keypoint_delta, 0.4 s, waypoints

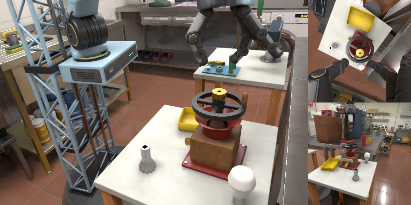R 146 194 543, 0 100 0, 100 0 -1, 54, tips 0 -43 176, 30 119 162, 0 34 178, -30 119 162. Camera 1357, -4 50 87, 100 8 0

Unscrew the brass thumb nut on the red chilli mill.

R501524499507500500492500500t500505500i500505496m500495499r500505496
